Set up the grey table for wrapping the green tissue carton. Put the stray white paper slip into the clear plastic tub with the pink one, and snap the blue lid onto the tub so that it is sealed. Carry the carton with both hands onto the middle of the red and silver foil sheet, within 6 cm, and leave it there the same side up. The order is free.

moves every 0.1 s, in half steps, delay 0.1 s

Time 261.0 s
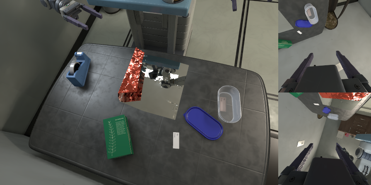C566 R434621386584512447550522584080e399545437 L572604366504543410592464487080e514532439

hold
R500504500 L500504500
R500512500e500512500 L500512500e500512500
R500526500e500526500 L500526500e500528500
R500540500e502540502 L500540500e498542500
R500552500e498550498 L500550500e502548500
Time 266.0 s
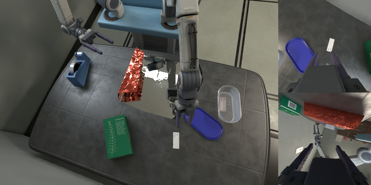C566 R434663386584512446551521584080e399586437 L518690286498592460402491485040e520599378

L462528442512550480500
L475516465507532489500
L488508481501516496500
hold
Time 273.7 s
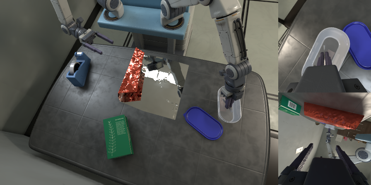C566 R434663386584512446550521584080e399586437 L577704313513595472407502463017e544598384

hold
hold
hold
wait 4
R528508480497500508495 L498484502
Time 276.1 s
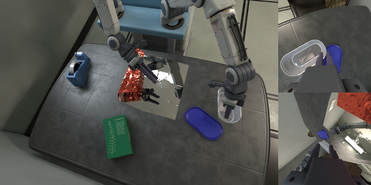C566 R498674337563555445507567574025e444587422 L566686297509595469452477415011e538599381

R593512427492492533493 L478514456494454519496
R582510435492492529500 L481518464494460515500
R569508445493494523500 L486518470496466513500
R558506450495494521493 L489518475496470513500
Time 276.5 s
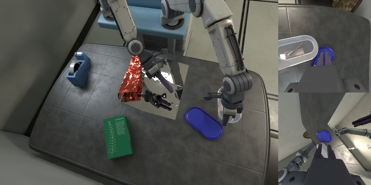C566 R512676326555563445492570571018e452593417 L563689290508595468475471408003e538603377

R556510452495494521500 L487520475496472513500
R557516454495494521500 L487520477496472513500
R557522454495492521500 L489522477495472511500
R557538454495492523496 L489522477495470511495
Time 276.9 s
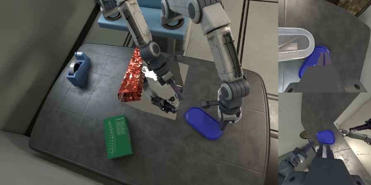C566 R522679318549568446480570569011e460601411 L561693286506594467495468405003e538607373

R556560452496490529500 L489524477496470513500
R553576457496490531495 L491520481497474510500
R544578462495490527500 L494514489499484508500
R529560474494494519500 L497506494
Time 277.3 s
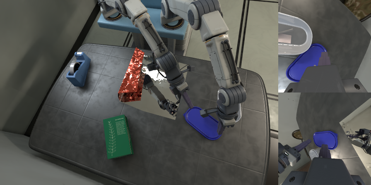C566 R533691309539575447462566565000e471622402 L559697282506594467514466407000e538612370

R516538486498496512500
R509516493 L500500500500498500500
hold
hold
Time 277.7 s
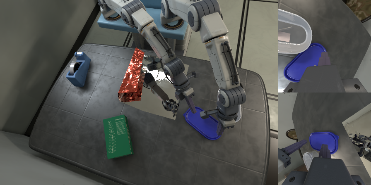C566 R535697307536577447457564564000e474629401 L559697282505594467516466407000e538612370

hold
hold
R498520500498498500500 L500522500500502500500
R498538500 L500542500
R498544500 L500548500500502500500
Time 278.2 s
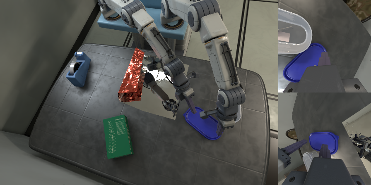C566 R535698307536577447457564563000e474630400 L559699282505594466515466407000e538612369

R500532500 L500532500
R500516500 L500516500
hold
hold
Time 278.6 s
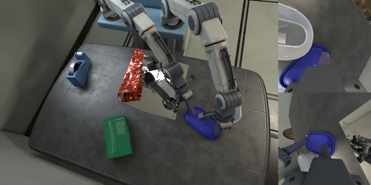C566 R535704306536576447456565563000e475633400 L559705282505594466515466407000e538615368

hold
R500502500 L498502500
R500504500 L498504500
L498506500
R500506500
R501506504 L494508497500500500500
R503506510 L481508490
R506508515 L466508484
R508508517 L453510480
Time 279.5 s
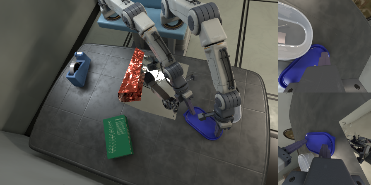C566 R535704307536576446457565563000e475631400 L558705281506594466515465407000e537615367

R512508519 L447510479
R514508518502500500500 L443508479
R518508514 L439508482
R519508510 L438508486
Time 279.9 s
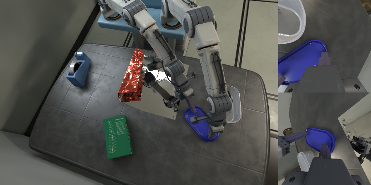C566 R537704310536576446457565562000e476630401 L549704277506594466515465407000e532617365

R521508505 L436508490
R520508501 L439508494
R518508500 L441508499
R516510498 L448510503
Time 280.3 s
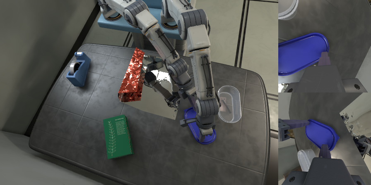C566 R540704310536576446457565563000e477633402 L538704275506594466515465407000e527617365

R512510496 L460510503
R508510497 L476510501
hold
R504508501
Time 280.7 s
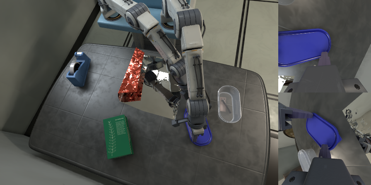C566 R542704309536576446457565563000e478635401 L533705276506594466515465407000e524616365

hold
hold
R500486500498496502500
R495466495493488509500
R481460478482472520500
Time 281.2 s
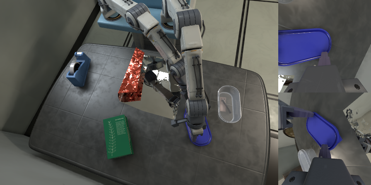C566 R542703309536576446455565562000e478635401 L532705276506594466515465407000e524616365

R467470464470458534500 L498504500
R458488455463448543500 L500482502500498502500
R456494453461446545500 L505456507501492504500
R456494453462446547500 L523428523497474510500
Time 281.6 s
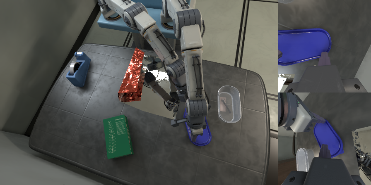C566 R535698302535573441426560530000e475633400 L532702276505594466516466407000e524615366

R456494453460448550500 L540416545496456517500
R458496453460448552500 L559428565497442523500
R458496455462450551500 L571446578497436525500
R460496459468456547500 L577470585497434527500
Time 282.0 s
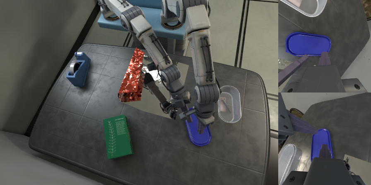C566 R527697294533569435407535490000e471635397 L542689286505594466549468419000e528602376

R470494468473464538500 L578484589495436525500
R479498477481476527500 L580494590497436525500
R488498487490486515500 L580498592497438525500
L582502592497438525500
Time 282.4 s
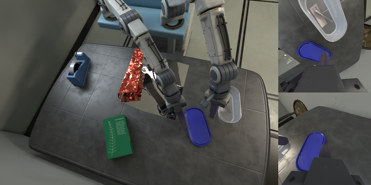C566 R523697289532566432406514470000e469637395 L556687303504594465581477446000e535592387

L580506588497438525500
L571510580499444522500
L557514565500454518500
L538512544500470512500
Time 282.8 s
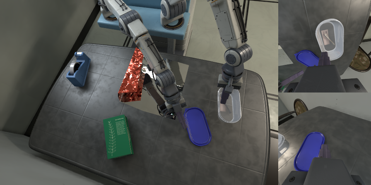C566 R523696289532566432406514469000e469637395 L569688317503593464597489479000e540588395

L521506523501484506500
R500500500
hold
hold
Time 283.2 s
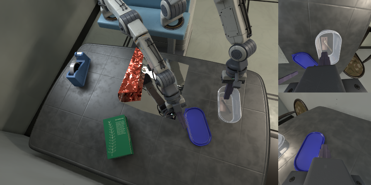C566 R523696289532566432406514470000e469637395 L572689320503594465599492486000e541588396

hold
L498520502
L497540504
L491550507500498500500
L487540508500498498500
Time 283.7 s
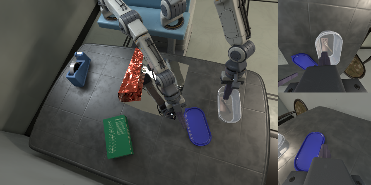C566 R523697289532566432406514470000e469637395 L571694321503594465599492486000e542589394

L479526511
L473512512
L464502515
L460500519
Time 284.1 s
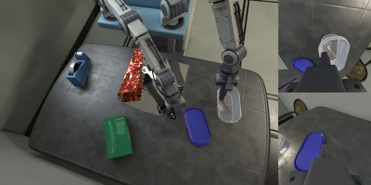C566 R523697289532566432406514470000e469637395 L568698323504594465599491486000e540589394

L466498517
L475498513
L487500508
hold
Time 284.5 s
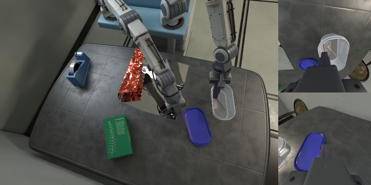C566 R523697289532566432406514470000e469637395 L562698325504594465599491486000e538587396

hold
hold
R500498500498500500500 L510488497
L520472495
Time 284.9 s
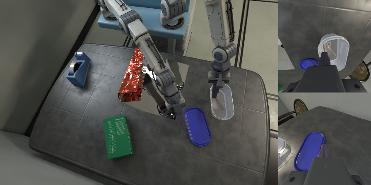C566 R523697289531566432406514470000e469637395 L562698326504594465599491486000e538587396

R500496500 L521444489498506498500
R498494498498500498500 L518422482497514492500
L513404460491532481500
L512396440488548471500
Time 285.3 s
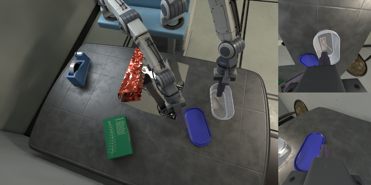C566 R522696289532565431406514469000e469636395 L565685322505593462597486478000e537584400

R500500500 L511394428485560464500
L510396424487564459500
L506398423488568455500
L504408425492570453500
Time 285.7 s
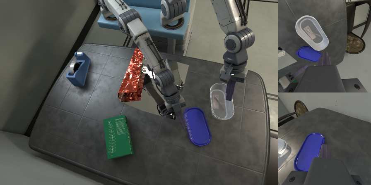C566 R522696288532565431406514469000e469636395 L567666308510587452575461446000e534583402

L500434436500572452500
L493462448506572451500
L489490459512574452500
L485506466516574454500
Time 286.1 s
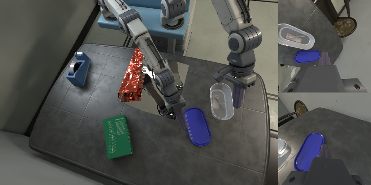C566 R522696289532565431406514469000e469636395 L566657298513585449529447420000e534585398

L486514468520574455500
L486514468520574455500
L486514468520574455500
L486514470520574455500
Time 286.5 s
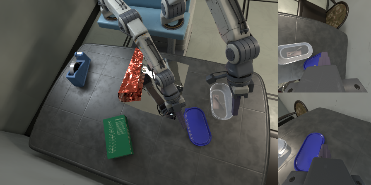C566 R522696288532565431406514469000e469636395 L564660292515587453475457413000e533589391

L485526476525574456500
L484544484527574460500
L482574498534572463500
L479598511540572469500
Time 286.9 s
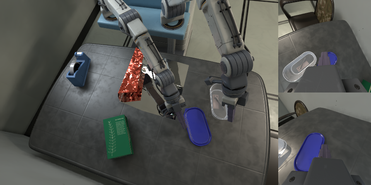C566 R522696289532565431406514469000e469636395 L561667289517590461430483431000e533594384

L479614521545572472500
L479620525545570476500
L481610525540562481500
L486592520532552486500
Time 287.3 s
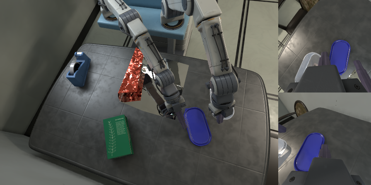C566 R522696288532565431406514469000e469636395 L557688293519596479406511467000e532603375

L492558513523534491500
L495532507514518496500
hold
L498504502500502500500
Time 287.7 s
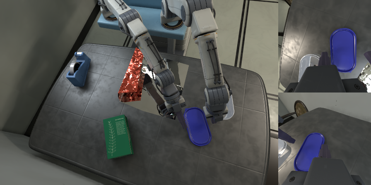C566 R522696288532565431406514469000e469636395 L556696295520597486403517483000e531608371

hold
hold
hold
R500522502 L500524500502502500500
R500544502 L498546500
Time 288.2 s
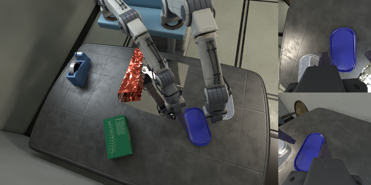C566 R522696288532565431406514469000e469636395 L556696295520597485403517484000e531608371

R500556502502500500500 L496556499
R504544501 L496544499
R508526501 L492528497
R510514503 L490514499
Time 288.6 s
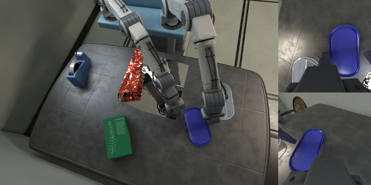C566 R523704289532566432406514470000e470641394 L555705295520597486403518485000e531612368

R508504501 L490504499
hold
hold
hold
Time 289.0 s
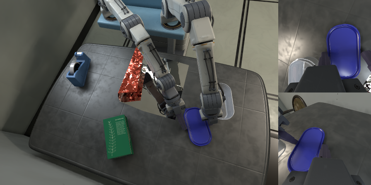C566 R523705289532566431406514470000e470642394 L554706295520597486403518485000e531612368

R506500501
R508500503 L492500499
R510500503 L490502499
hold
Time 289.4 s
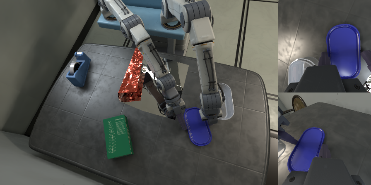C566 R524705289531566431406514470000e470643394 L554706295521597486403518485000e530612368

R510494503 L490496499
R512486502 L488486500
R512464502 L490464499
R513434504 L490436497
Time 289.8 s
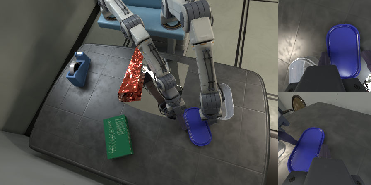C566 R524703288531566431405513470000e471642395 L554704295521597486403519485000e530611369

R513418504 L490422497
R513420504 L490422497
R513438504 L490440499
R513460504 L490462499
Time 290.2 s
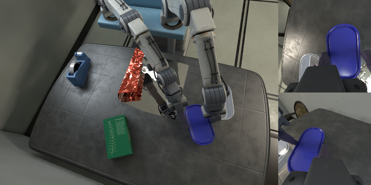C566 R524692288531566431405513471000e470636396 L554693295521597486403519485000e530607371

R513480504 L490482499
R513492504
L488496498
hold
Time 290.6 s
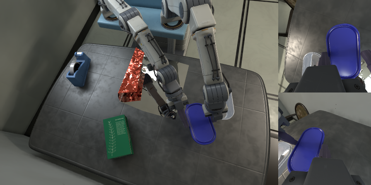C566 R524688289531566431405513471000e470634396 L554689295521597486403519485000e530606373

hold
L490500497499502504500
hold
hold
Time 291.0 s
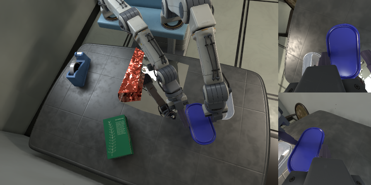C566 R524688288530566431405513471000e470634396 L554689295521597486403519485000e530605373

hold
R532496526498502498500 L508498515498506502500
R553496550498508498500 L530498532498512502500
R572494571498512498500 L551498550497516504500
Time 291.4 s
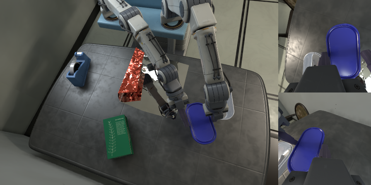C566 R526688292528566430405512473000e472631398 L557689297521597485403519488000e531603375

R579494579498514498500 L558498555497518504500
R581496582496516497500 L560498559497518504500
R583494584496516497500 L562498561497518504500
R583496584496516497500 L563498563497518504500
